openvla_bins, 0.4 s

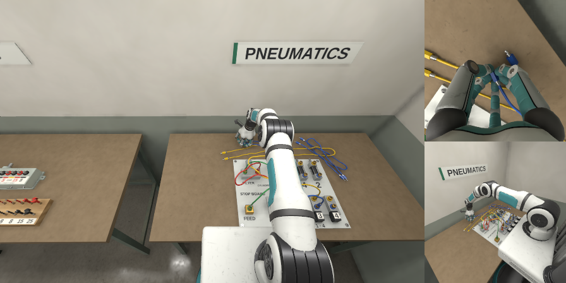R 203 7 1171, -12 61 78, 97 23 -3, 19, tips 0 -18 146, 11 -3 146, 9 11 145, -12 16 146, -14 -4 147. Base. Camera 933, 0 -64 -77

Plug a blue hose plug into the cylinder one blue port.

127 125 125 128 128 128 7 128 128 128 128 128 128 128 128 128 128 128 128 128 128 128 128 128 128
